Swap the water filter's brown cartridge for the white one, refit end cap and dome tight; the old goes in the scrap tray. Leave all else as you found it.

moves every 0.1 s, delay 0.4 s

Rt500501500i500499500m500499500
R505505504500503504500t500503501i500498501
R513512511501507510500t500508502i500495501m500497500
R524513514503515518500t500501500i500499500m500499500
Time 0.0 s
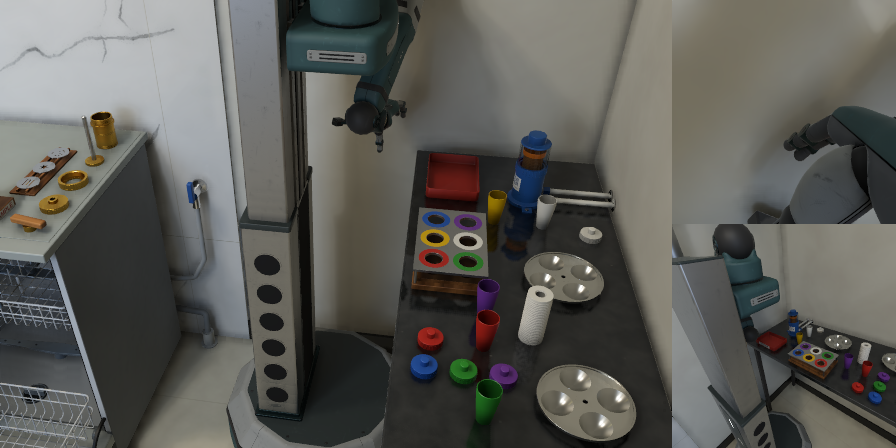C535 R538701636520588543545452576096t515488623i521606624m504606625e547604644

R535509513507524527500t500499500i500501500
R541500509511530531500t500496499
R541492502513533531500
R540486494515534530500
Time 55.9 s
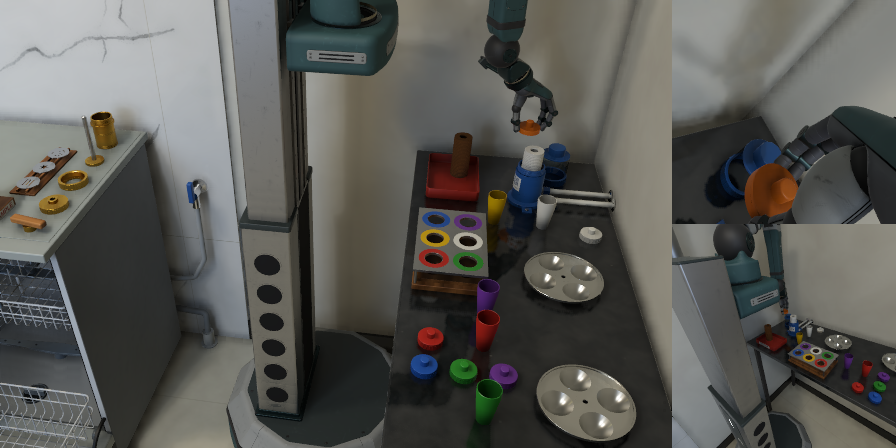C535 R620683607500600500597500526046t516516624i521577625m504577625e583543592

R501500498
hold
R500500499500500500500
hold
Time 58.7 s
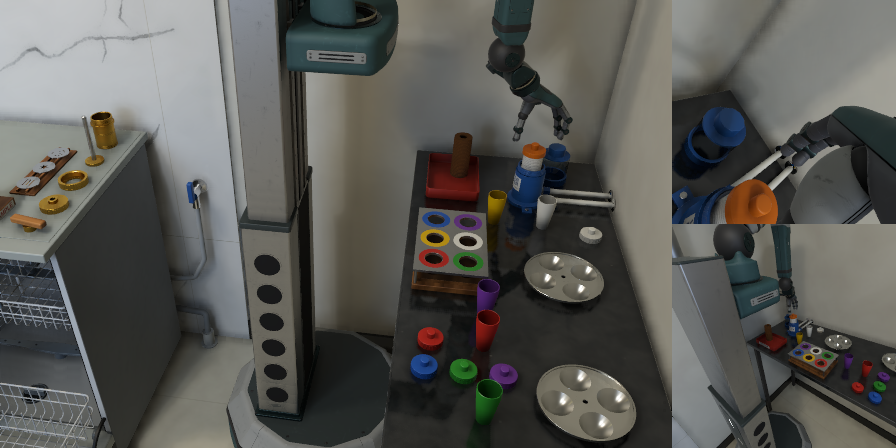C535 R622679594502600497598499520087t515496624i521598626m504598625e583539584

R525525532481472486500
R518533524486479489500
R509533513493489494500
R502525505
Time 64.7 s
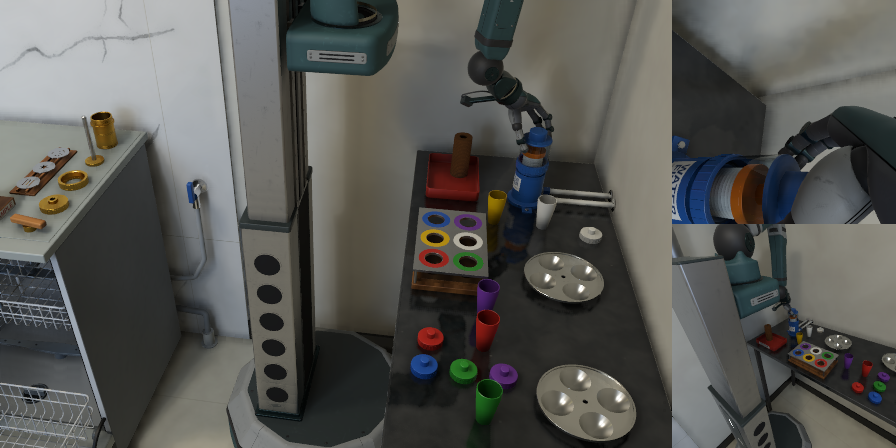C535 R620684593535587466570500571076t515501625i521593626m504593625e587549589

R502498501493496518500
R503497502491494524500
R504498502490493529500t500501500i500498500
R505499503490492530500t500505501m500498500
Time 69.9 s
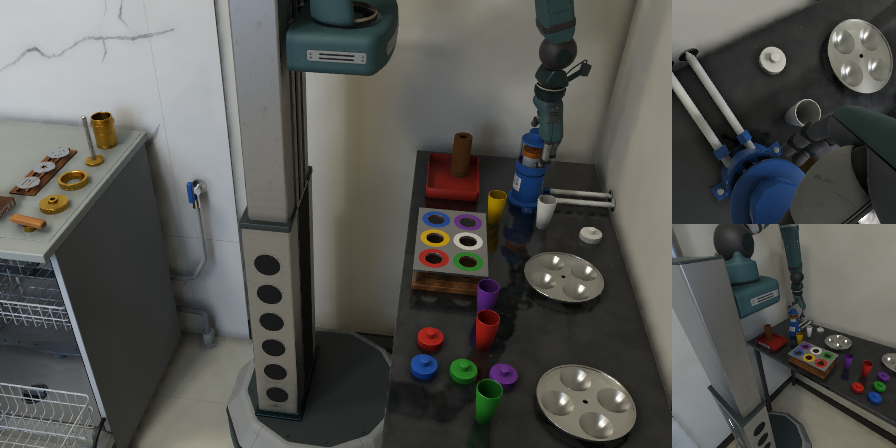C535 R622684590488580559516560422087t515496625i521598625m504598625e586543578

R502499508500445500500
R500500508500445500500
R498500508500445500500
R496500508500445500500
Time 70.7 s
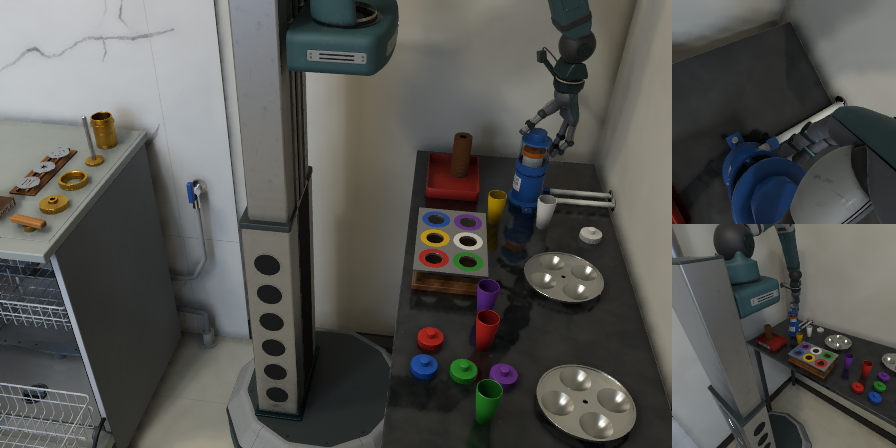C535 R623684593442580482576560524087t515496625i521598625m504598625e588549585

R491500500500445500500
R491500498500445500500
R492500497500445500500
R493500495500445501500
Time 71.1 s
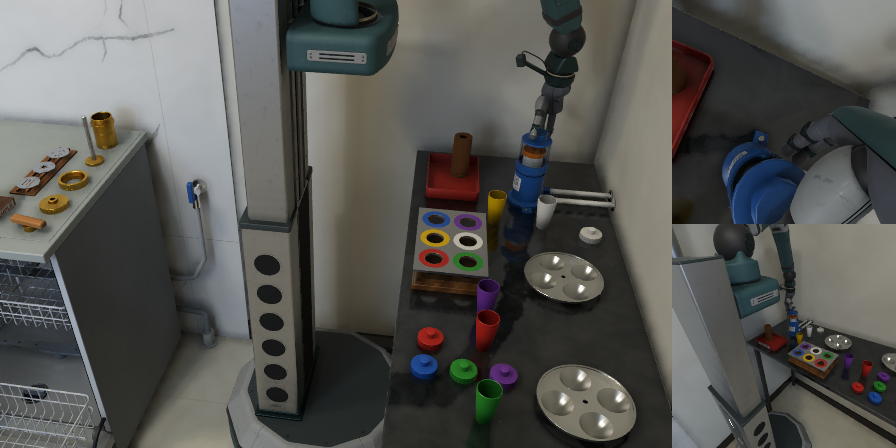C535 R621684594475580445533560573087t515496625i521598625m504598625e586547590

R494500494500445501500
R496500494500451500500t500511500i500488500m500487500
R497500495500463500500
R498500496500478500500t500510500i500489500m500488501
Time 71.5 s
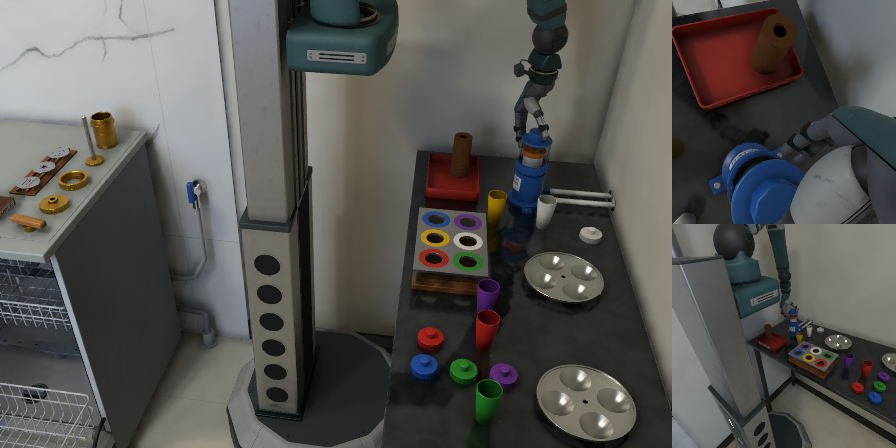C535 R619684594524580445469560573087t515496625i521598625m504598625e584544593

R500500498500491500500t500502500i500501500m500499500
Rt500504500i500497500m500499500
Rt500510500i500493500m500496499
Rt500515500i500489500m500494499
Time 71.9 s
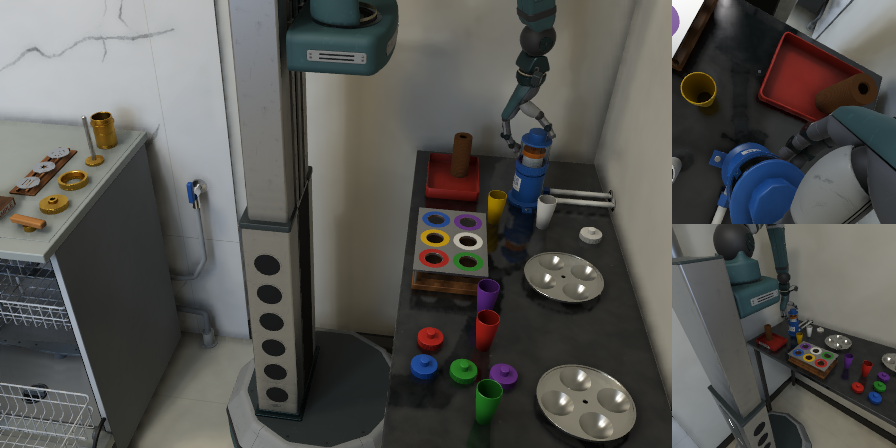C535 R618684592554580474428560535071t515503625i521590626m504590625e583542592

R501500501500508500500t500517500i500488500m500493499
R501500503500521500500i500488500m500493499
R503500505500535499500t501519499i500485500m500490499
R505500506500547499500
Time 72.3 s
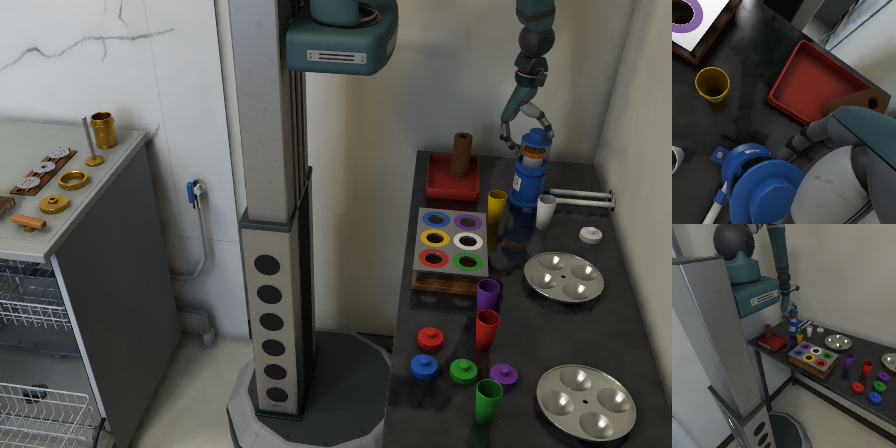C535 R618684592556580478426560529069t515505625i521589625m504589625e583542591

R507500506500553500500
R508501504500555499500
R508501502500556499500
R509500500500556499500
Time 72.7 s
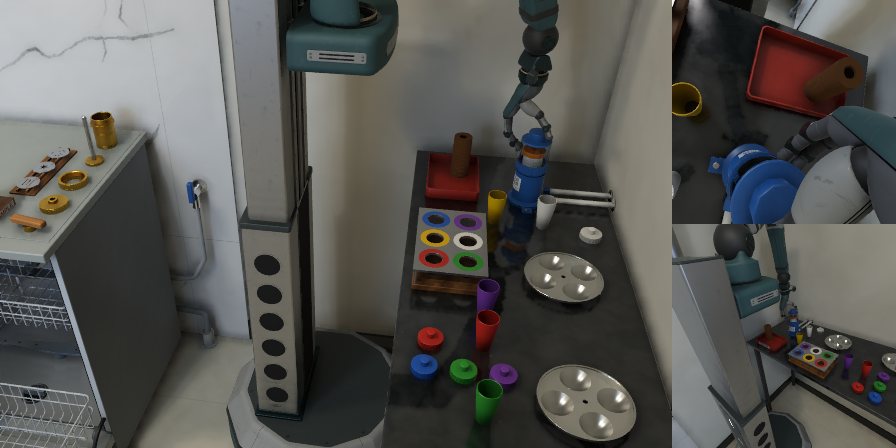C535 R619684593543580458442560555068t515506625i521588625m504589625e583543592

R509500498500555499500
R508501496500555500500
R507501494500556500500
R506501493500556500500
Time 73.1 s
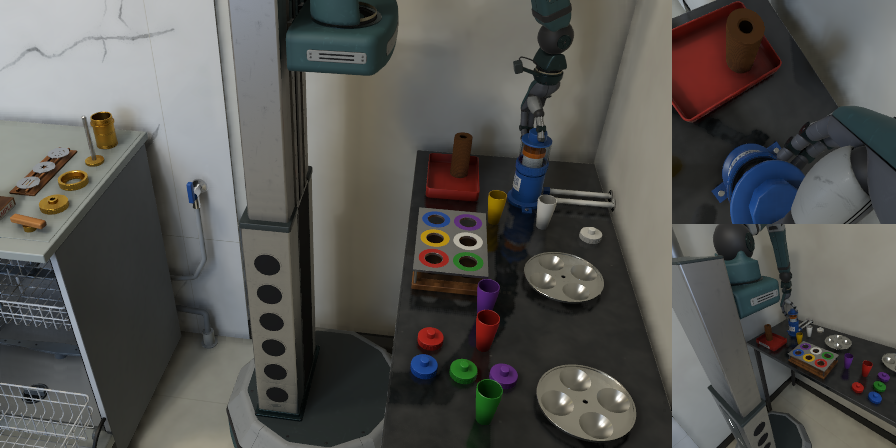C535 R620684594498580440502560580067t515506625i522588626m504589625e585546592

R504501492500555500500
R502500491500555501500
R500500490500556501500
R498501490500555501500
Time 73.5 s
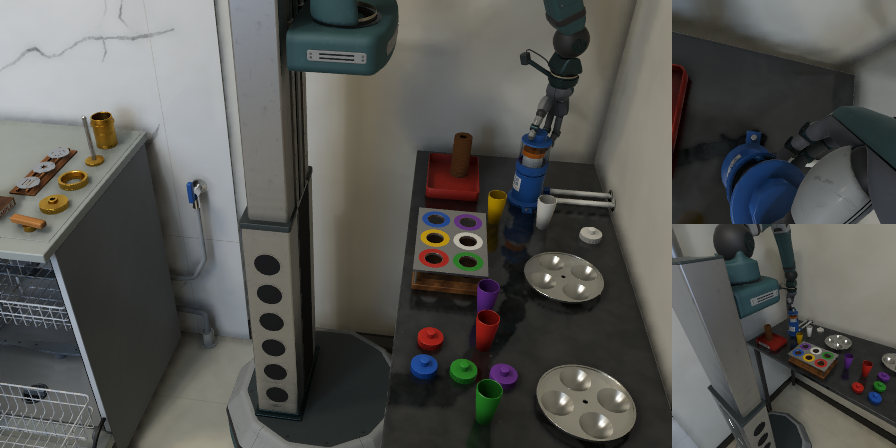C535 R622684594454580461561560552067t515506625i522588626m504589625e587548588

R496501491500555501500
R495501491500556501500
R493501492500556501500
R492500494500555501500
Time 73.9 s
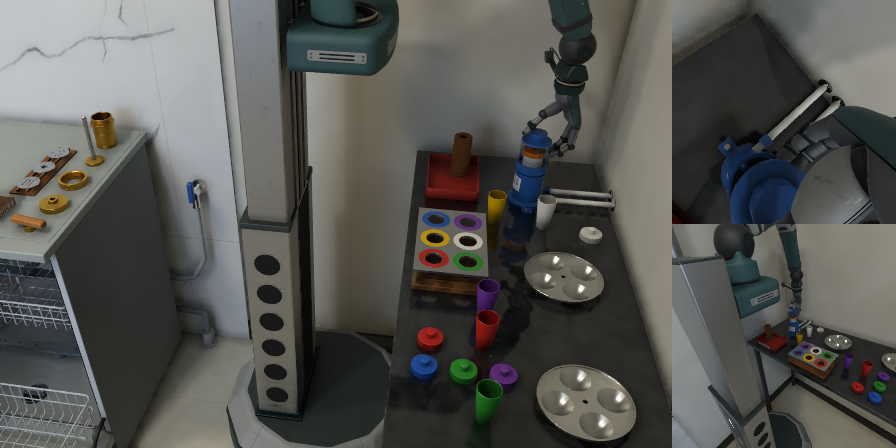C535 R623684592441580508580559489067t515506625i522588626m504589625e588548582

R491500496500555501500
R490501498500555501500t501519499i498486499m501490499
R490501500500555501500
R490500502500555501500
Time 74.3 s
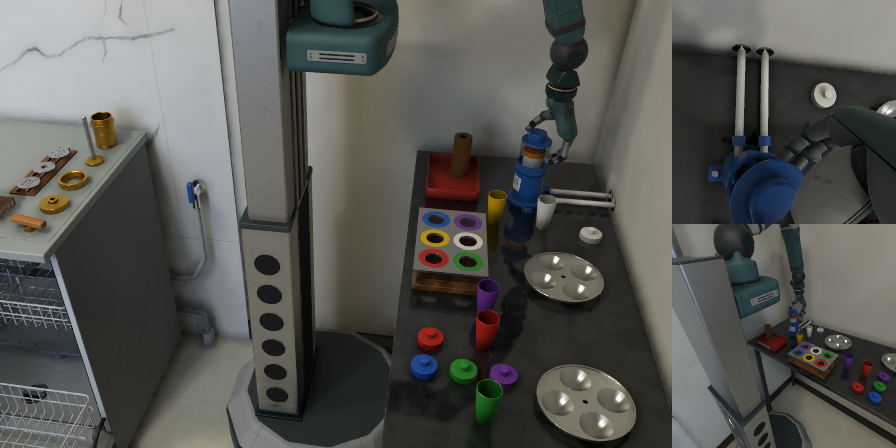C535 R623684590467580550546560434067t516506625i522588626m504589625e587545578

R491500504500555501500
R492501505500556500500
R494500506500549500500t500510500i499493500m500495500
R496500505500536500500t500501500i500501500m500501500
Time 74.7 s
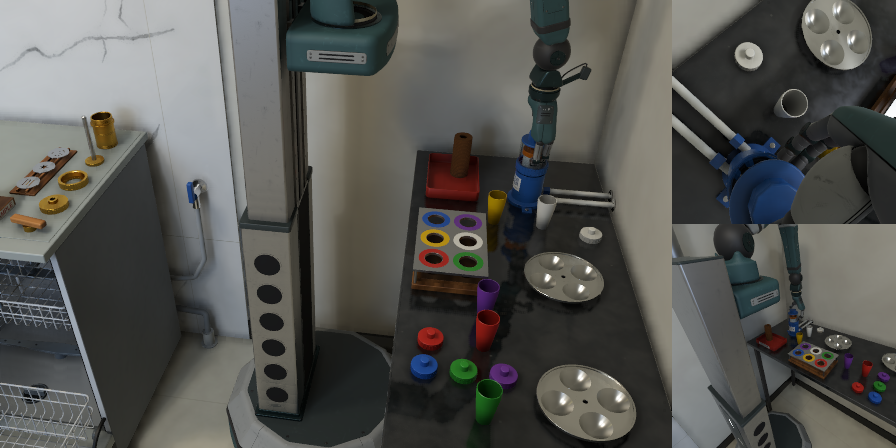C535 R621684589514580559482560422067t516506625i521588625m504589625e586542579

R498500503500522499500t500498500i500502500m500503500
R499500501500509499500t500496500i500504500m500505500
Rt500491500i500508500m500509500
Rt499490500i500509500m500507500
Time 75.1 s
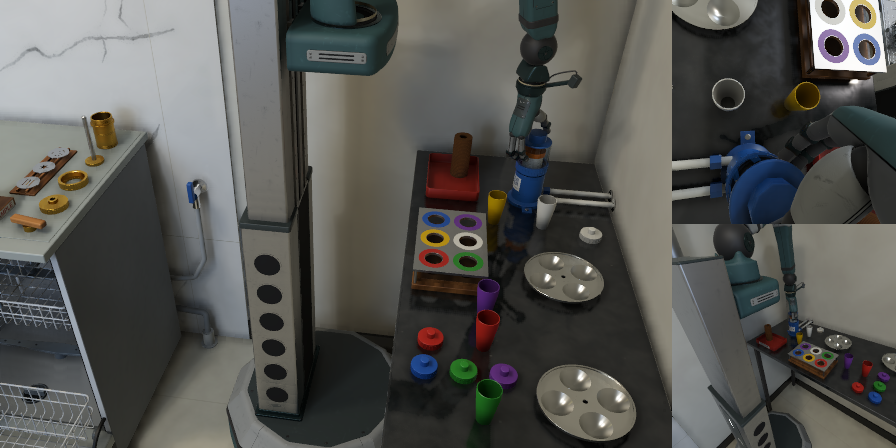C535 R619684590550580533433560456068t517506625i521589625m504589625e584541584

Rt499494500i500505500
R500500500
R501500499500493500500
R502500497500479500500
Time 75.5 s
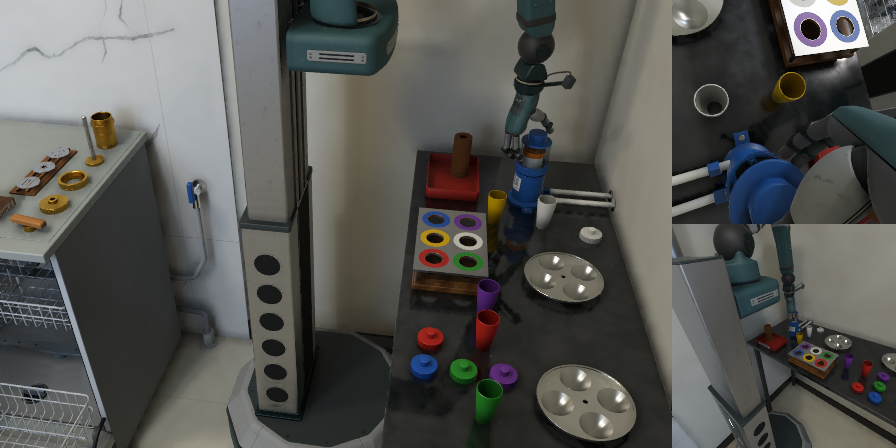C535 R619684590554580526428560466081t516499625i521595625m504596625e584541586

R504500495500465500500
R506500495500453500500
R508500496500447500500
R508500498500445500500
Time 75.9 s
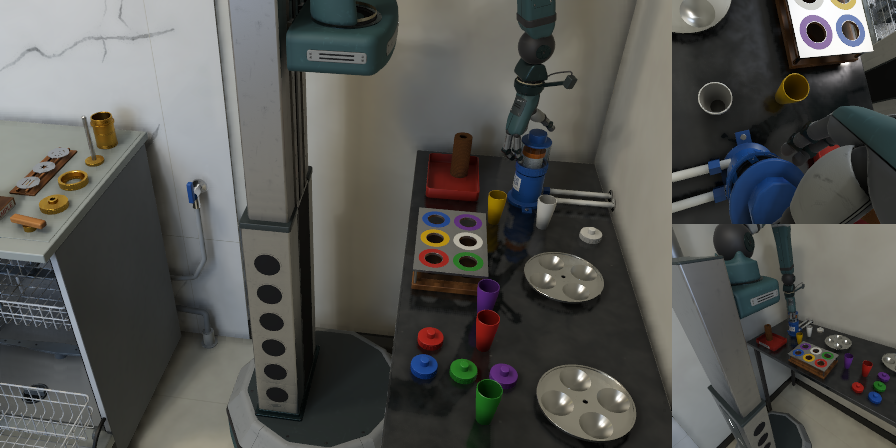C535 R619684590552580530431560460088t516495625i521598625m504598625e584541585

R508500500500444500500
R508500501500444500500
R508500503500445499500
R507500504500445499500
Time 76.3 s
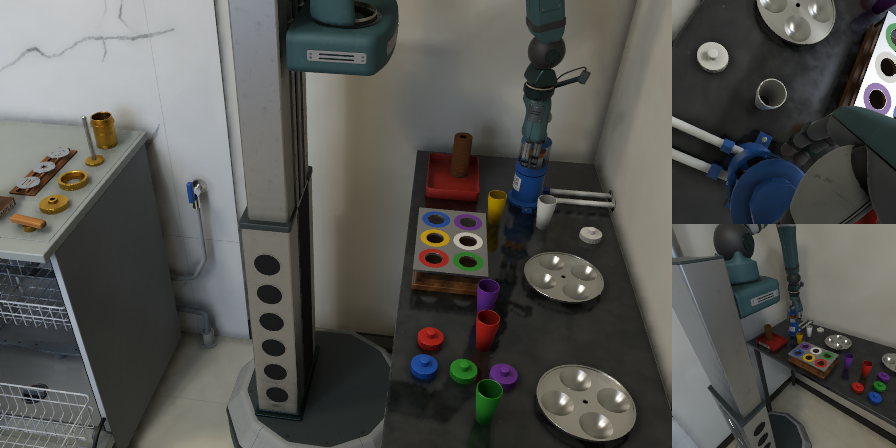C535 R621684590519580557474560424088t516495625i521598625m504598625e585542580

R505500506500444500500
R504500507500445500500
R503499508500445500500
R501500508500445500500
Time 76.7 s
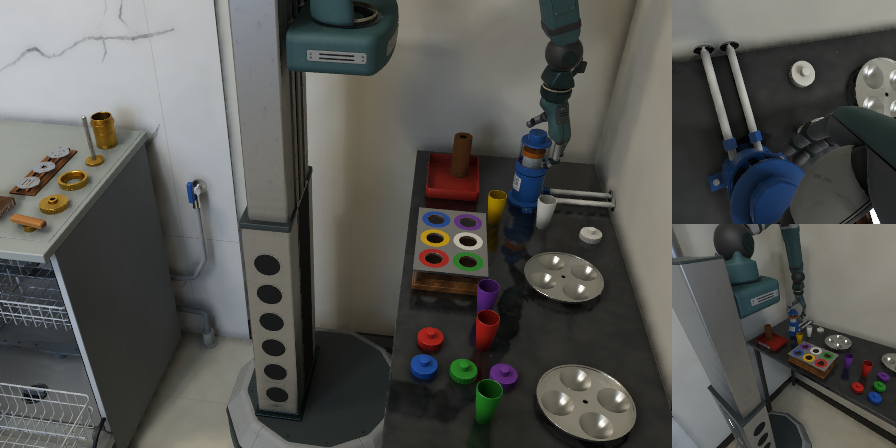C535 R622684590471580552539560430088t516495625i521598625m504598625e587544578

R499500508500445500500
R498500508500445500500
R496500508500444500500
R495500507500444500500
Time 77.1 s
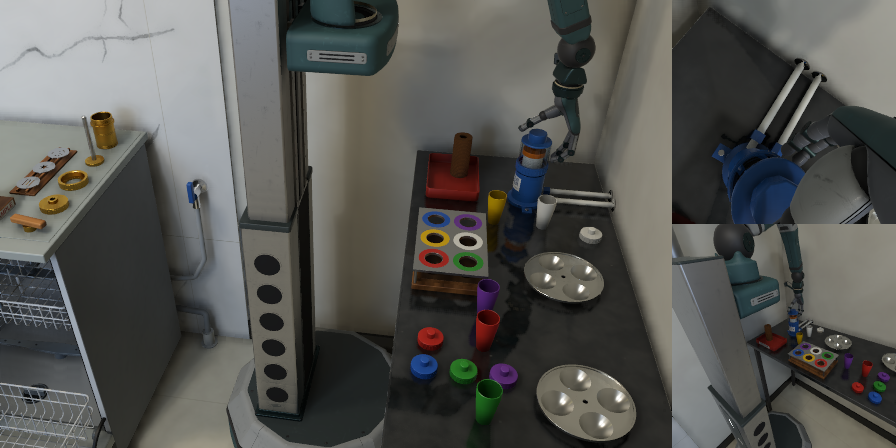C535 R623684592441580513578560483088t516495625i521598625m504598625e588548581

R493500505500445500500
R492499504500445500500
R492499502500445500500
R492500500500445500500
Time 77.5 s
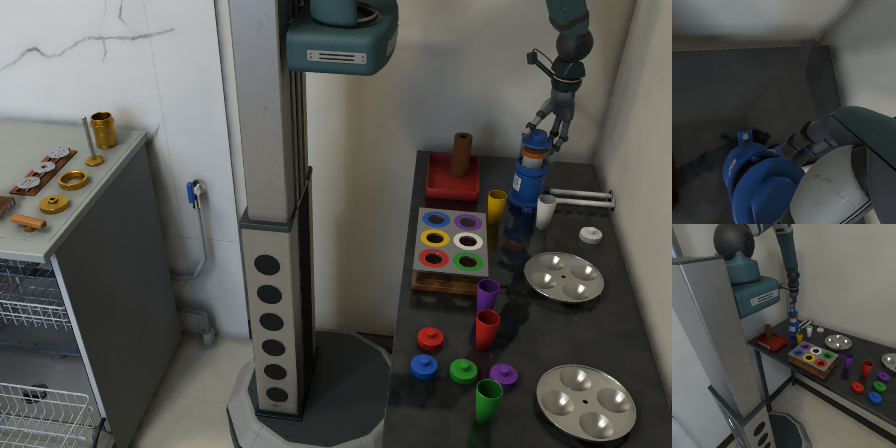C535 R622685594451580465565560547088t516495625i521598625m504598625e588549586

R491501498500445500500
R492500497500445500500
R493499495500445500500
R494500494500445501500
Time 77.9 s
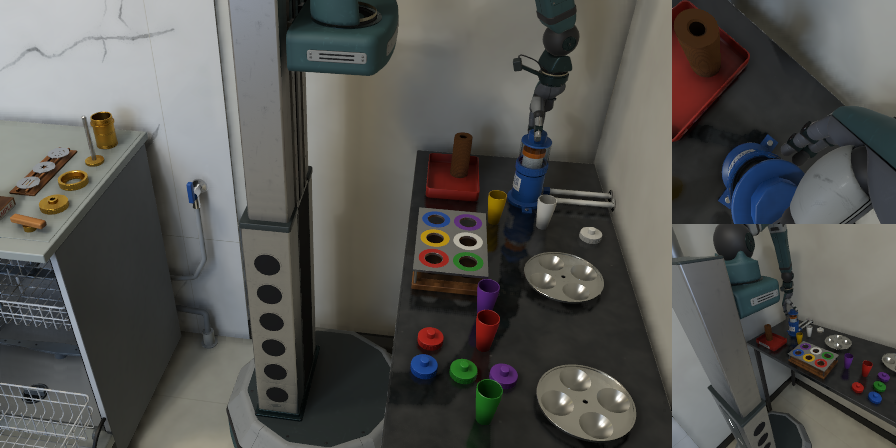C535 R620684594493580440510560579088t516495625i521598625m504598625e586547591

R495500494500452501500t500511499i500488500m500487500
R497500495500463500500
R499500497500478500500t499510499i500488500m500488500
R500500499500491500500t499505500i501500500m500499500
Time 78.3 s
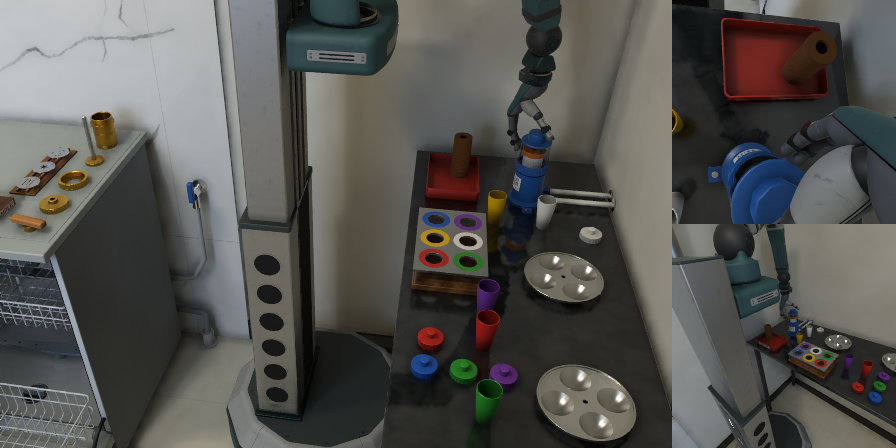C535 R619684593540580455448560560088t516495625i521598625m504598625e584544593

Rt499507501i500496500m500498500
Rt500514501i500491501m500495500
Rt500520500i499486500m500492500
R500500501500507500500t500519499
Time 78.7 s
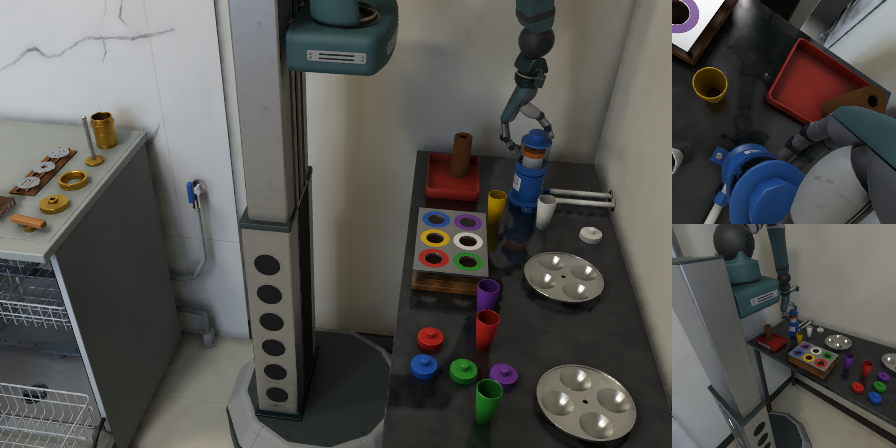C535 R618685592556580478426560530069t516504624i521588625m504588625e583542591

R502500503500521500500t500520499i499486499m501491499
R503501505500536500500
R505501506500547499500
R507501505500553499500i500488500
R508501504500555499500
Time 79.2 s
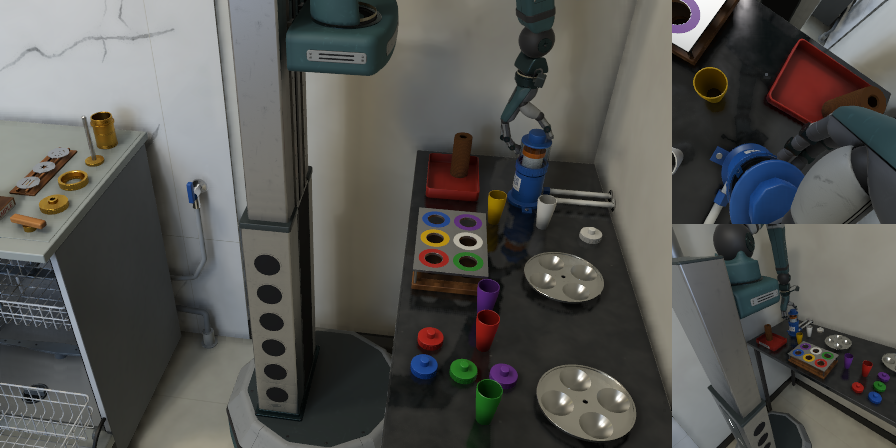C535 R618684592555580476427560532067t516506625i521588626m504589626e583542592

R508501502500556499500
R509501500500556499500
R509501498500555500500
R508501496500555500500
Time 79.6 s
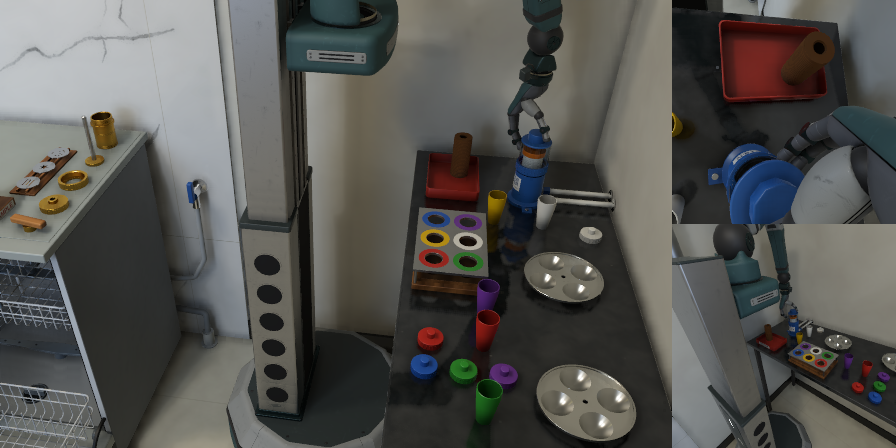C535 R619684594528580447461560570067t515506625i521587626m504589625e584545593

R507501494500556500500
R506501493500556500500
R504501492500555500500
R502501491500555500500
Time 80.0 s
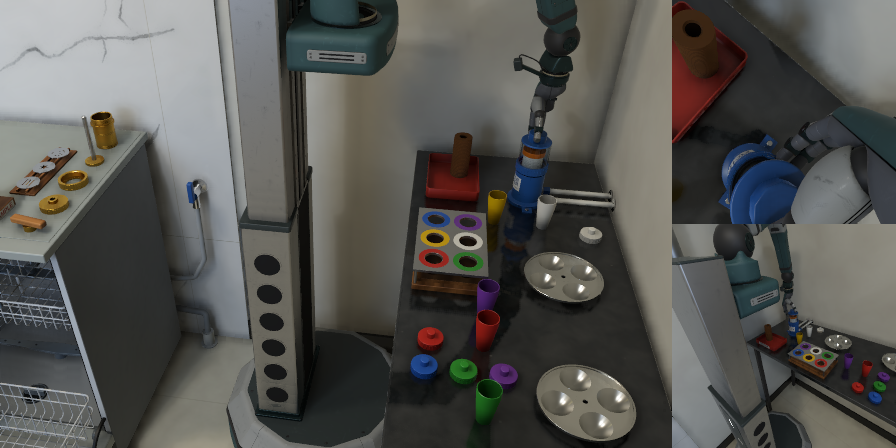C535 R621684594480580443526560575067t515506625i522588626m504589625e586548591

R501501490500555501500t503519499i498487499
R499501490500555501500
R496501490500556501500
R495501492500556501500
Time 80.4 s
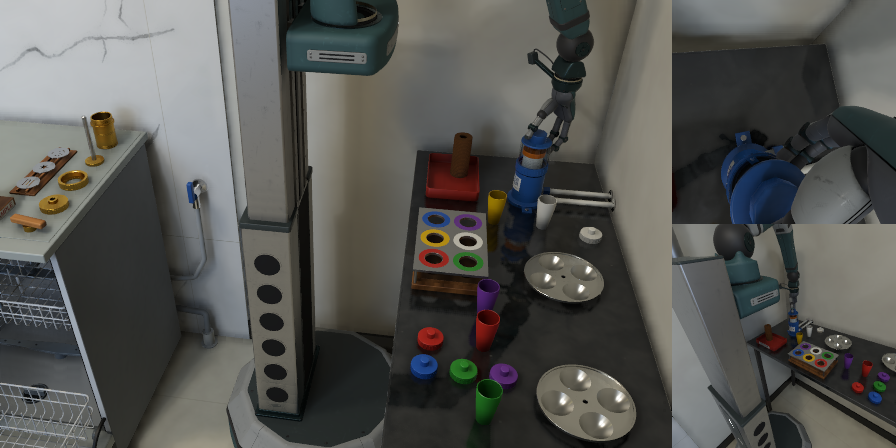C535 R623685593445580477574560531067t515506625i522588626m504589625e588549585

R493501493500555501500
R492501494500555501500
R491501496500555501500
R491501498500555501500
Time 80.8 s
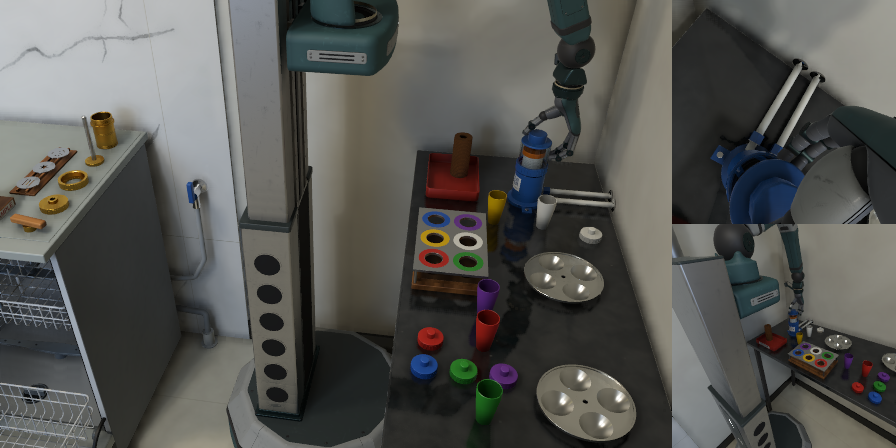C535 R623685591446580526573560466067t517506625i521588625m504589625e588547580

R490501500500555501500t499519499
R491500502500556500500
R491501503500556500500
R492501505500555500500
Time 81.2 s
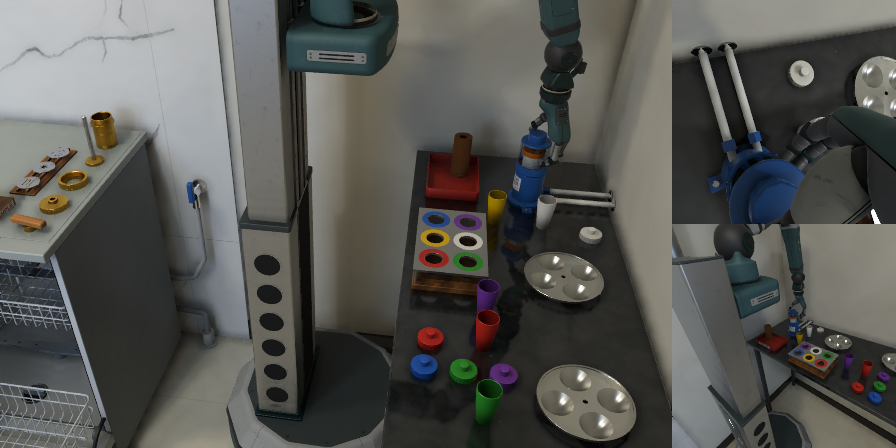C535 R622685590483580558523560424067t517506625i521588625m504589625e587544578

R494500506500548500500t500510500i500493500m500495500
R496500505500536500500t500501500i500501500m500501500
R498500503500522499500t500498500i500502500m500503500
R499500501500510499500t500496500i500504500m500505500
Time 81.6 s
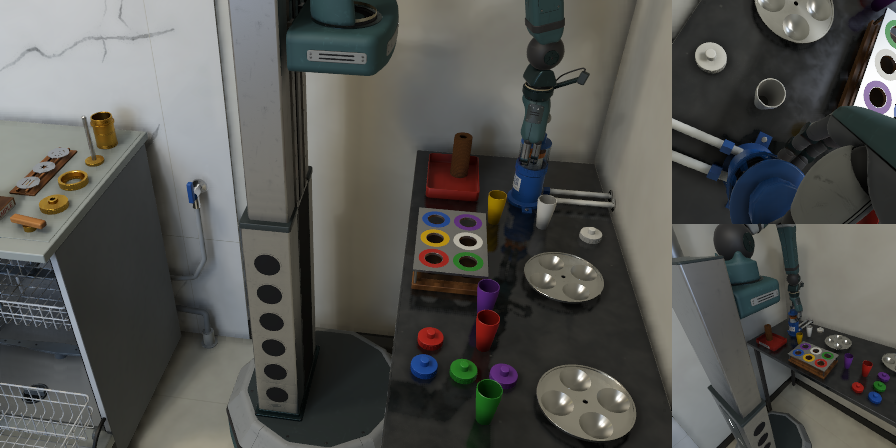C535 R620685590532580551458560432067t516506625i521588625m504589625e585542581

Rt500491500i500509500m500509500
Rt499490500i500510500m500507500
Rt499494500i500506500m500504500
Ri500501500
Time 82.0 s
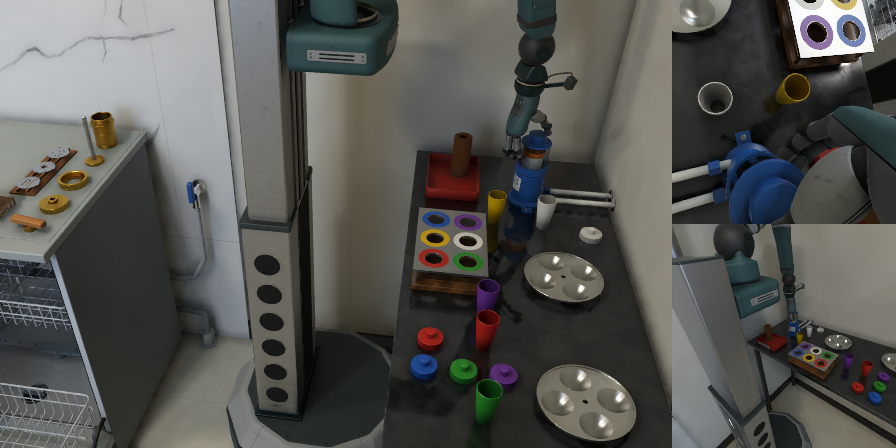C535 R619685590554580527428560464070t516505625i521590625m504590625e584541585

R501500499500492500500
R502500498500478500500i500499500
R504500496500464500500
R506500495500453500500
